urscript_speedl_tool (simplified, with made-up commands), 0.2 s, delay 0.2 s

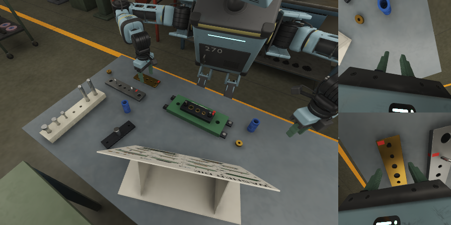R -137 618 734, 0 100 0, -54 0 -84, 72. L 432 519 308, -1 100 0, 97 1 26, 31. Base. Camera 650, -1 79 61, 100 2 0

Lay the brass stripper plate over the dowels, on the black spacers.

right: speedl(in_tool([0.000, 0.000, 0.033, 0.00, 0.00, 0.02]), a=5)
right: rq_move(88)
left: speedl(in_tool([0.000, 0.000, 0.000, 0.00, 0.00, 0.00]), a=5)
left: rq_move(183)
set_base([0.000, 0.000, 0.00])
